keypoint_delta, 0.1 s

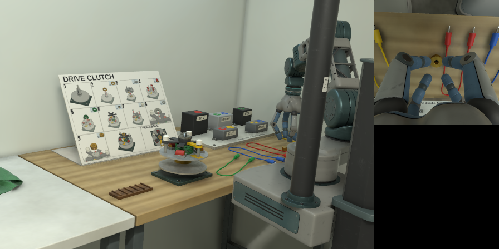R 413 436 1774, 0 100 0, -100 0 -5, 39, tips 0 -29 158, 29 0 157, 0 28 158, -28 0 158. Base. Camera 1315, 2 23 97, 100 -7 0

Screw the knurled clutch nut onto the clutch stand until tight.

R501520499495501501504501501t500499500i500500500m500500500r500500500 B500500500
